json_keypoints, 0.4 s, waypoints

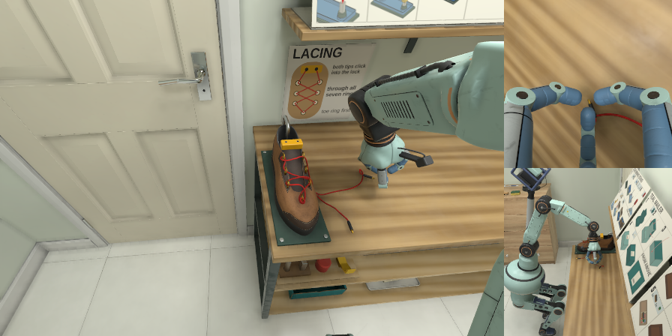R 461 -180 868, 2 -47 -88, -7 88 -47, 17, tips 0 -17 133, 14 8 133, -14 8 132. Base. Head -5 46. Camera 92 203 1305, 70 -6 -72, -8 -100 0
{"arm": {"points": [458.9, -122.8, 973.2, 462.6, -195.8, 876.3, 460.0, -163.3, 858.8], "thumb": [0.0, -16.8, 132.6], "index": [14.3, 8.0, 132.6], "middle": [-14.1, 8.1, 132.5]}, "base": [0.0, 0.0, 0.000], "head": [-0.082, 0.799]}

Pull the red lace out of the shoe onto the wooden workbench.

{"arm": {"points": [528.8, -113.4, 964.9, 496.6, -179.0, 868.0, 510.5, -149.6, 850.5], "thumb": [0.0, -16.9, 132.4], "index": [13.8, 8.1, 132.7], "middle": [-13.9, 7.9, 132.3]}, "base": [0.1, 0.0, 0.000], "head": [-0.085, 0.799]}
